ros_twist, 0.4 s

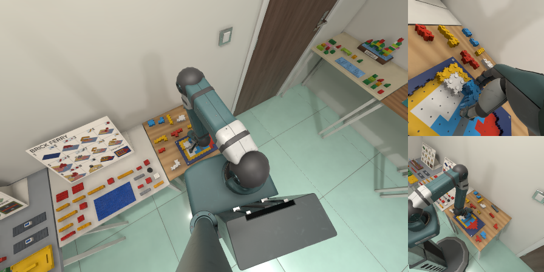R 408 119 45, 0 -2 -100, 95 31 -1, 60, tips 17 5 125, 21 80 126, 4 80 125. Base. Camera -2 157 994, 40 -11 -91, -27 -96 0

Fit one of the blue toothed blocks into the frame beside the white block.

twist: {linear: {x: -0.003, y: -0.005, z: -0.002}, angular: {x: -0.02, y: 0.00, z: 0.00}}
gripper: {position: 0.045}
thumb: {thumb_x: 0.000, thumb_y: 0.000, thumb_z: 0.000}
index: {index_x: 0.000, index_y: 0.000, index_z: 0.000}
middle: {middle_x: 0.000, middle_y: 0.000, middle_z: 0.000}
cmd_vel: {linear: {x: 0.000, y: 0.000}, angular: {z: 0.000}}
